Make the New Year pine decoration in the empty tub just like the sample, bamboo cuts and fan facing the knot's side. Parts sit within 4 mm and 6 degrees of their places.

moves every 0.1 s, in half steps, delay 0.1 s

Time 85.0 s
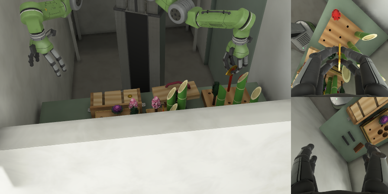C544 R391719526500600500588500452126t518426647i518574647m482574647r482426647e410679598 L593738539501600500563499422000t518508645i518492644m482493644r482508644e537692590

L436420462501508502500
L421432462501510502500e478464490
L412442459501510502500e477476488
L414454447501510502500
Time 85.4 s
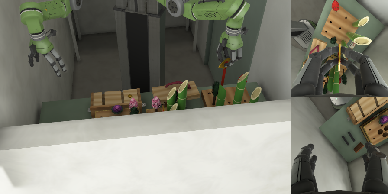C544 R391719526500600500588500452126t518426647i518574647m482574647r482426647e410679598 L581721530501600500558500419000t518508645i518492644m482493644r482508644e534683587

L420462433501508502500
L425470421499508503500
L429472413498508501500
L433476412498508501500
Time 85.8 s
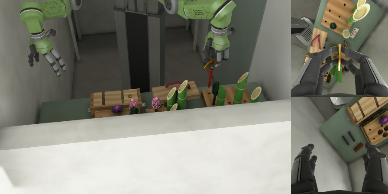C544 R391719526500600500588500452126t518426647i518574647m482574647r482426647e410679598 L564713517500600500553500415000t518508645i518492644m482493644r482508644e530677581

L433478412498506501500
L427482416498508501500
L421484422498510501500
L410488440498510501500
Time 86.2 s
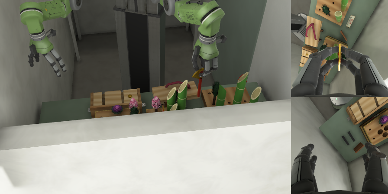C544 R391719526500600500588500452126t518426647i518574647m482574647r482426647e410679598 L550709498500600501548500412000t518508645i518492644m482493644r482508644e528671568

L398492463498512501500
L393500492498514501500
L390506516498516501500
L393516532498516501500
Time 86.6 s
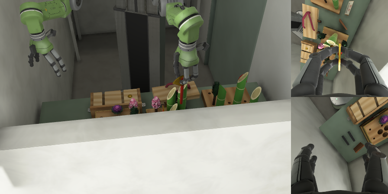C544 R391719526500600500588500452126t518426647i518574647m482574647r482426647e410679598 L533708489500600501542500409000t518508645i518492644m482493644r482508644e521669562

L395522539501514502500
L396526543501514502500
Re499498496 L398530542501514502500e465532530
L399534540501514502500
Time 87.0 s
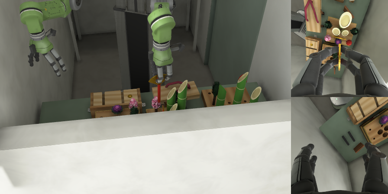C544 R391719527500600500588500452126t518426647i518574647m482574647r482426647e410679598 L508712496500600500530500405000t518508645i518492644m482493644r482508644e513673570

L400538536501514502500
L399540525500514500500
L399550519500514500500
L403558512501512502500
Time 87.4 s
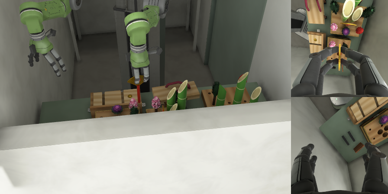C544 R391719526500600500588500452126t518426647i518574647m482574647r482426647e410679598 L487720503501600500520500402000t518508645i518492644m482493644r482508644e506679575

L412564507501510502500
L428564504501510502500
L446560502499508503500
L470550503
